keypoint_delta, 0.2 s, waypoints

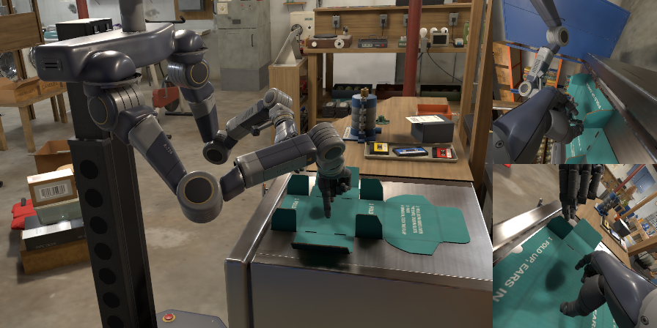R 187 555 1135, 6 100 -2, 26 0 97, 49, tips 15 3 124, 15 91 125, 6 44 74, -10 41 66, -22 39 60. L 120 504 1269, 48 78 -40, 40 21 89, 10, tips 15 -29 124, 15 -64 125, 6 -44 75, -10 -40 66, -22 -39 60. Base. Camera 1438, -2 36 93, 100 5 0

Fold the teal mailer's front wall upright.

R500508500501499505499499496t500500500i500500500m500500499r500500500l500500500 L500514500497499493504503508t500494500i500504500m500500500r500500500l500500500 B500500500
